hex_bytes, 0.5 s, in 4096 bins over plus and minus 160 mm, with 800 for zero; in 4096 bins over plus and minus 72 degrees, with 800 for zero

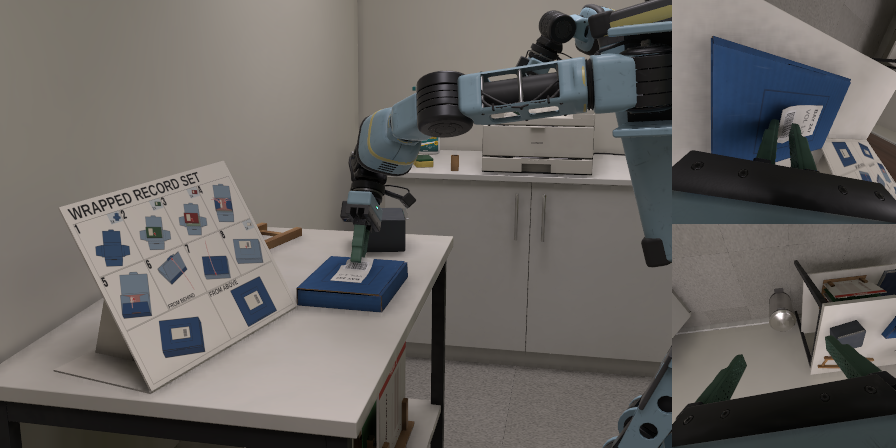R 436 276 2252, -42 91 6, -12 0 -99, 110. L 36 508 1746, -16 85 -51, -24 -53 -81, 16. Base. Camera 564, 0 24 97, 100 1 0

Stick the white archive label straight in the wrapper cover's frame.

80080080080080080000080076D7A1800800800DA2800800800
